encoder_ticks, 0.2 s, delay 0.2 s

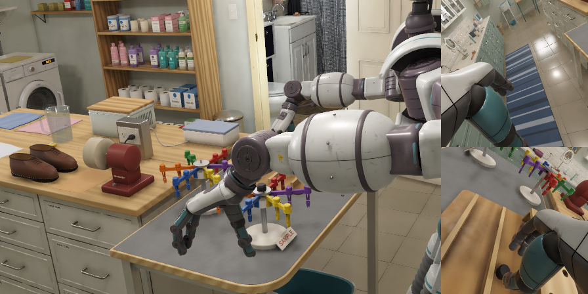R joints 28 61 -16 72 100 -76 -79, 587 -602 74, 1 2 -100, 44 90 2, 45, tips 21 25 153, 33 90 155, 9 90 155. L joints 84 113 -80 123 84 -46 15, 423 600 336, 0 0 -100, -100 0 0, 119, tips 21 14 152, 30 -130 154, 6 -130 154. Torso joints 554. Base. Camera 2 1582 952, 35 -87 -35, -94 -33 -9
2368,2738,1867,2865,3181,1189,1153,45,21,25,153,33,90,155,9,90,155,3002,3333,1136,3448,3000,1525,2213,119,21,14,152,30,-130,154,6,-130,154,554,0,0,2048

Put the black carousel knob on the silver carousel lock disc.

2374,2728,1859,2840,3172,1180,1126,45,21,25,153,33,90,155,9,90,155,3002,3333,1136,3448,2999,1524,2214,119,21,14,152,30,-130,154,6,-130,154,554,0,0,2048
